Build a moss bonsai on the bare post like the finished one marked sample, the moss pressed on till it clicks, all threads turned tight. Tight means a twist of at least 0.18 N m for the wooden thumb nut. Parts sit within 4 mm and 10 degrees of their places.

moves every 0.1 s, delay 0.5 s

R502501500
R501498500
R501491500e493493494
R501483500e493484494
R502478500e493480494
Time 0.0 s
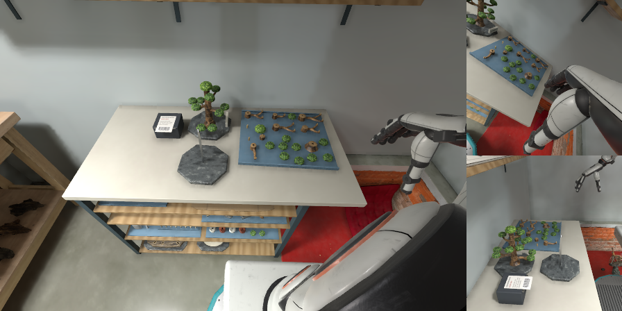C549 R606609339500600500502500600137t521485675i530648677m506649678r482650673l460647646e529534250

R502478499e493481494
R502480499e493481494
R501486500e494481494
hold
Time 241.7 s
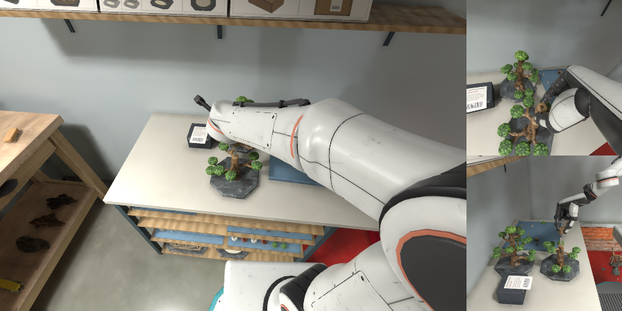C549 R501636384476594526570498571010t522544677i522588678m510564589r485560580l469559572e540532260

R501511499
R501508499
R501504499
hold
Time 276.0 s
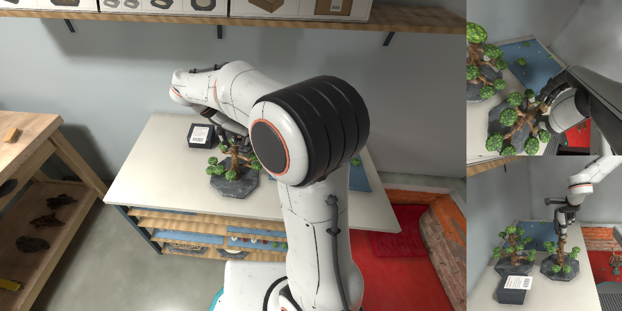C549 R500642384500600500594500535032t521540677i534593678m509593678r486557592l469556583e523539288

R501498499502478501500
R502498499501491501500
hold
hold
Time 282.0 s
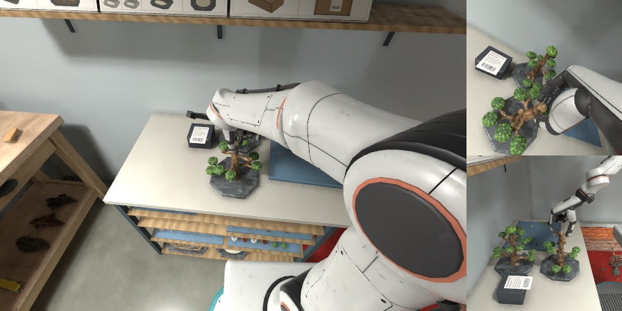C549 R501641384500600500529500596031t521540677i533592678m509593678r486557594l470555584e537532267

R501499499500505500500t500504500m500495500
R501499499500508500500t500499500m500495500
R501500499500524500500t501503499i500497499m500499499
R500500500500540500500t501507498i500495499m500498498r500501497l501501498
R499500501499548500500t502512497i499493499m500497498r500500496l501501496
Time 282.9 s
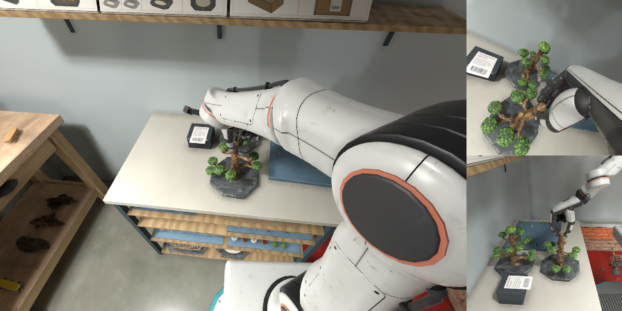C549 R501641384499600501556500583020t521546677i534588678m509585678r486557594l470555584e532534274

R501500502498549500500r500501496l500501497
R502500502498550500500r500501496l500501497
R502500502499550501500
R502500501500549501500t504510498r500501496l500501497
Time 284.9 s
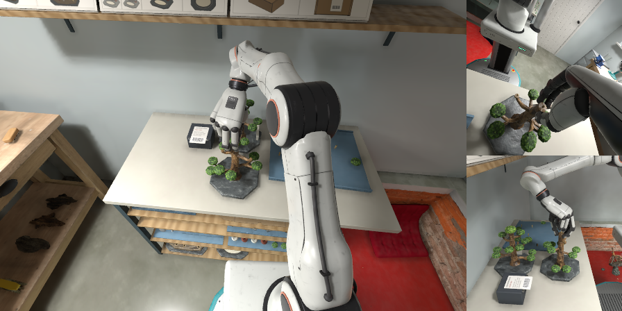C549 R500641385500600500464500407018t520547677i534587678m509585677r486560580l469560572e529556319

R502500499501469500500t500498500i500502500m500502500
R500500499500461500500t500497500i500502500m500502500
R500500499500455499500t500494500i500505500m500506500r500500502l500499502
R499500499500451498500t501496500i500504500m500506500r500499505
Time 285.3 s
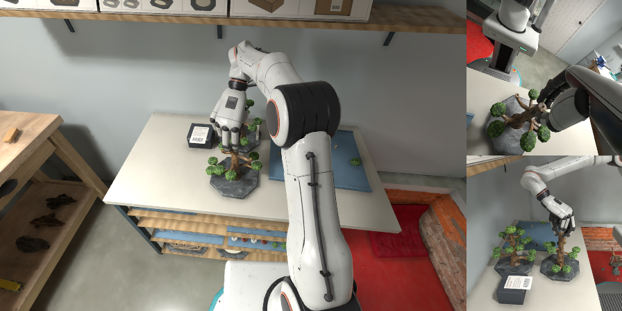C549 R500641385500600500469500405019t520546677i534587679m509586678r486561579l469560572e528557320

R500499498500450498500m500505500l500498505
R500499498500449499500i500500499m500501500r500498509l502497508
R501498498500449499500m500499500l501499505
R501498498501450499500r500499506l500501504
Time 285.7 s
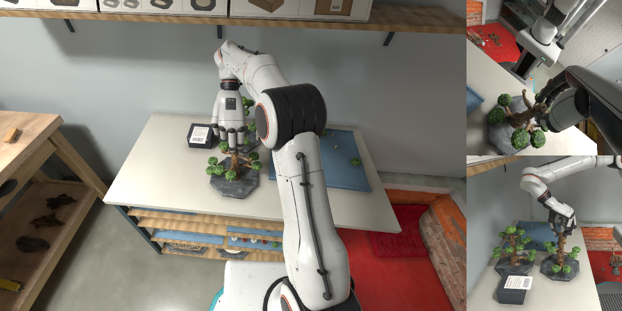C549 R500641385498600500519501402024t520544677i534590679m509589678r486560580l469560572e521558319

R500499498501450499500r500500503l500500502
R500498498501449499500r500500503l500500502
R501498498501449499500
R501498497501450500500l501499502
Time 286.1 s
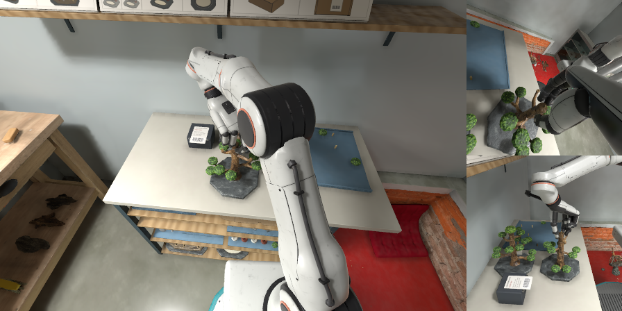C549 R500641385499600500582501442032t521540677i534593678m509594678r486557588l469556579e516551308

R501498497501450500500l501499501
R501498497501450501500l501499501
R501498497501450501500l501499501
R502498498502454501500
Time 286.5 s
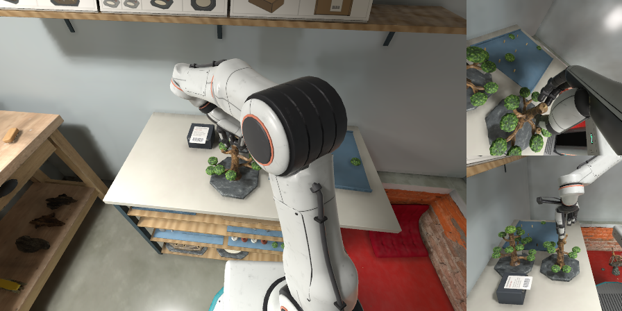C549 R500642384499600499599501514031t521540677i534593678m509593678r486557593l469557582e521540291

R502498498502464501500
R502498499502475501500
R501498499502487501500
hold
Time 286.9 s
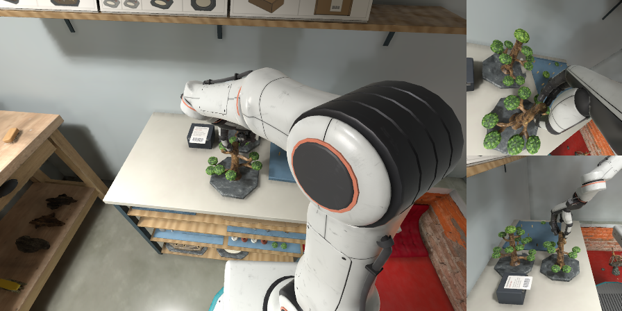C549 R500642384500600498562501578031t521540677i534593678m509593678r486557594l470556584e533533274

hold
R501499500
Rt500504499i500499500m500497500
R501499499500501501500t500506499i500496500m500495500
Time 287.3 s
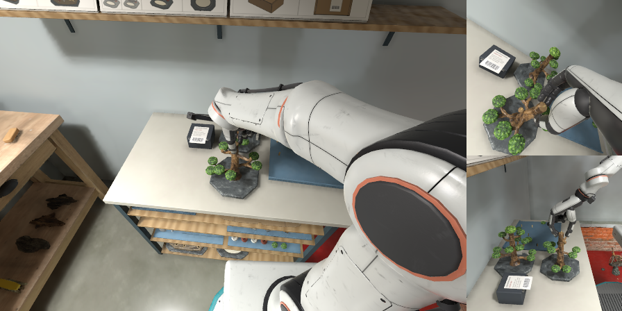C549 R501642384501600500518500598031t521540677i534593678m509593678r486557594l470555584e538532266

R500500499500502501500t500506500
R500500499500503500500i500496500m500495500
R501499499500503500500t500503500i500496500m500495500
R501499499500504500500t500499500i500496500m500499500
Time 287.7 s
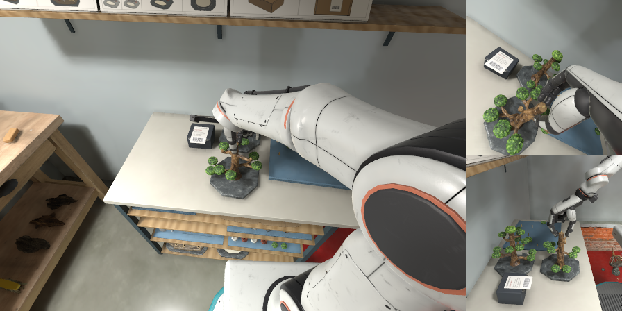C549 R501641384500600501517499598029t521542677i534592678m509591678r486557594l470555584e538532266

R501499499500508500500t500502499i499500500m500499499
R500500499499523500500t501506498i499499499m500498498r500500499l500500499
R500500499499538500500t501510498i499498499m499495498r500500496l500500496
R499500500500546499500t501510497i500496498l501500496
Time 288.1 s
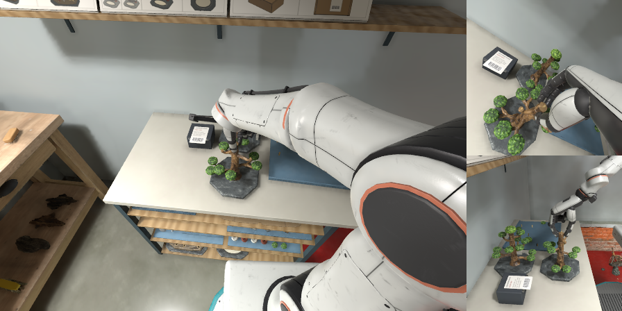C549 R501641384499600501522500598020t521546677i534588678m509587678r486557594l470555584e538532266

R499500501500549499500t501509498i500496499r500500496l501501496
R499500501499549499500r500500496l501501496
R500500502498551500500t503509498r500500496
R501500502498552500500r500501496l500501497
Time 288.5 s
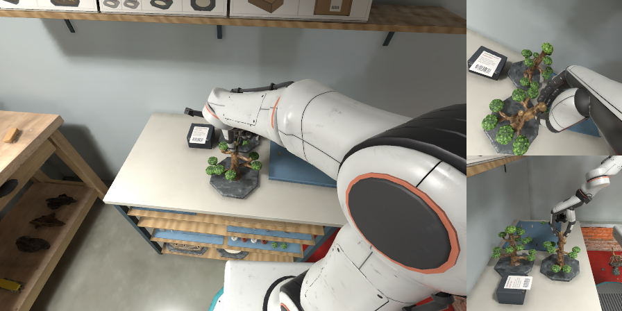C549 R500641384499600500552501585019t521547676i533588678m509587678r486557592l470555583e534533272

R501500502499551500500i499496499r500501496l500501497
R502500501499551500500
R502500501498551500500r499501496l500501497
R502500501498551501500
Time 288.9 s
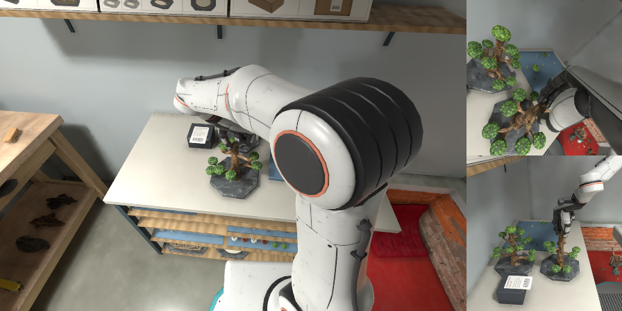C549 R500641384499600501597501525018t520548676i534587678m508585677r486557587l470556578e522539289

R503500501499551501500
R503500500500552501500r500502498l500501499
R503500500500551501500
R503500499499549502500
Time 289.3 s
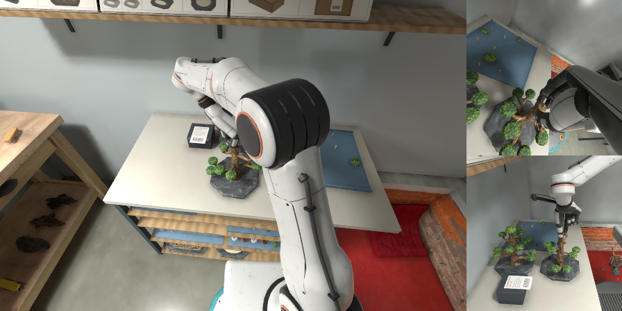C549 R500641384500600501586500449018t520547676i534587678m508585677r486558583l470558575e516551308

R503500499500546502500r499502499
R503499499500538502500
R503499498500527502500
R502500498501516502500
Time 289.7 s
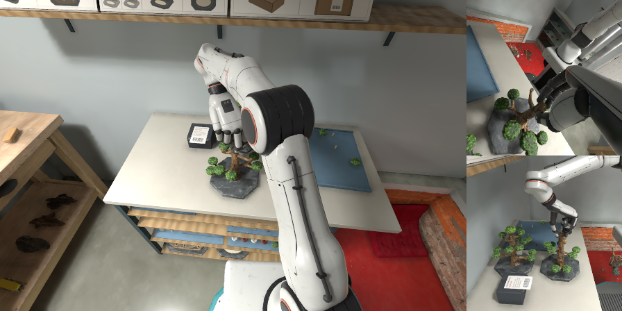C549 R500641385501600501525501403017t520547676i534587678m508585677r486559580l469559573e520559319

R502499498
hold
Rt504510498
Rt504509498m500498500
